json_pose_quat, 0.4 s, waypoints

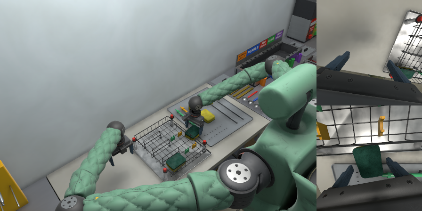R 687 -145 860, -2 7 -100, 98 18 0, 96. L 682 375 1008, 0 0 -100, 1 -100 0, 110. Base. Camera -216 740 2171, 62 -43 -66, -61 -79 -6
{"right": {"position": [0.687, -0.145, 0.860], "rotation": [0.029, -0.641, -0.767, -0.023], "gripper": 0.096}, "left": {"position": [0.682, 0.375, 1.008], "rotation": [0.000, 1.000, 0.003, 0.000], "gripper": 0.110}, "base": [0.000, 0.000, 0.000]}

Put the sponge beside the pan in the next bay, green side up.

{"right": {"position": [0.687, -0.142, 0.834]}, "left": {"position": [0.683, 0.376, 1.008]}, "base": [0.000, 0.000, -0.001]}
